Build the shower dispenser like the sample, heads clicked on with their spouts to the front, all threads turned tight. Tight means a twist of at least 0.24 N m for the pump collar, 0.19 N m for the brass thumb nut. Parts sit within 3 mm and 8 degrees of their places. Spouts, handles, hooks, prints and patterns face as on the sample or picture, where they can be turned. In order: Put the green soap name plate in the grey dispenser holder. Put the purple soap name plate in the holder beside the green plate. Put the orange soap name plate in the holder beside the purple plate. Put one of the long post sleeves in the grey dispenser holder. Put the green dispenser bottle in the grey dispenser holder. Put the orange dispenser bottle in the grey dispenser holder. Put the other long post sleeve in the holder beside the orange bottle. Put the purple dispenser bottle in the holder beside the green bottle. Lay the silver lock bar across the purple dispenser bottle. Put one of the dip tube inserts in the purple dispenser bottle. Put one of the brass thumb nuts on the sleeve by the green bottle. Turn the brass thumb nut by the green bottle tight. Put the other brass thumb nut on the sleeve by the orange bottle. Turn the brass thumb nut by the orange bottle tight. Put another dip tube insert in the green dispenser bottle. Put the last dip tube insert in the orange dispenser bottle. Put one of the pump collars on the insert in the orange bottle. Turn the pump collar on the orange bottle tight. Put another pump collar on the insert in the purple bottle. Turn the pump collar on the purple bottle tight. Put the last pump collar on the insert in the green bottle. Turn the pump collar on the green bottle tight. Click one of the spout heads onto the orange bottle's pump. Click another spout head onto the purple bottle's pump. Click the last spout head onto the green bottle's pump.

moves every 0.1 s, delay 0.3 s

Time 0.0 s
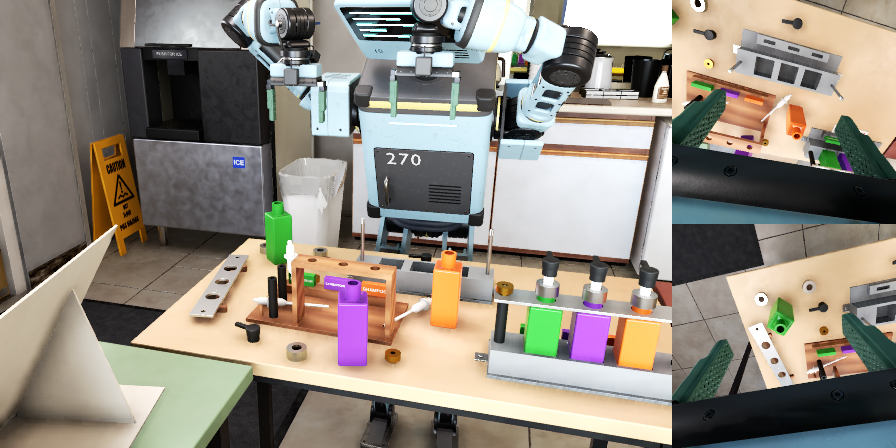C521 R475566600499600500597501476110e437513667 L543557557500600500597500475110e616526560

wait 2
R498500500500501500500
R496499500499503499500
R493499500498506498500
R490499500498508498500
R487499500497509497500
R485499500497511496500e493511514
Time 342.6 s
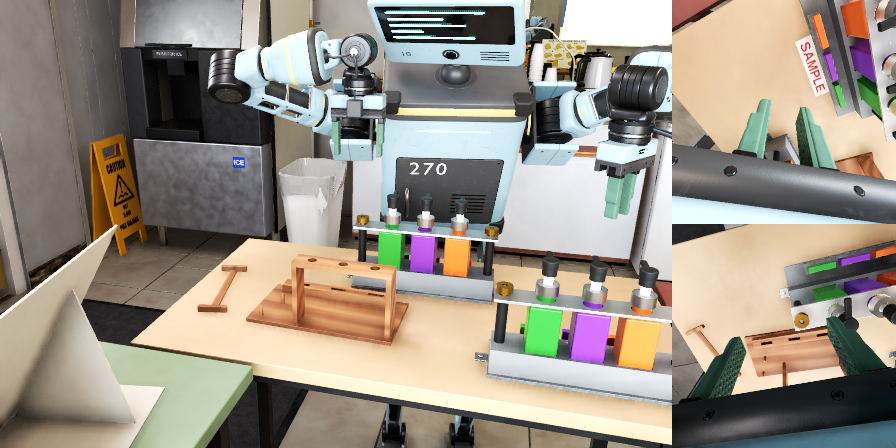C521 R510578566500600499597500475082e439540591 L620588494501600501420501440027e672534551

hold
hold
hold
hold
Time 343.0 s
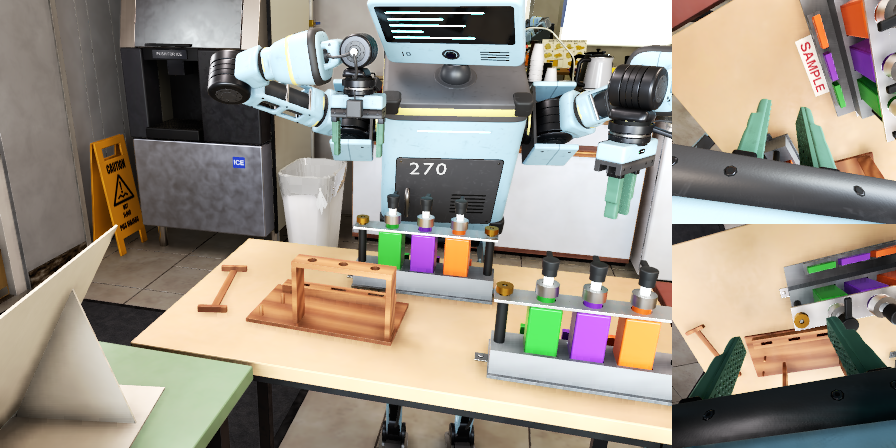C521 R510578566500600499597500475082e439540591 L620588494501600501420501440027e672534551

done
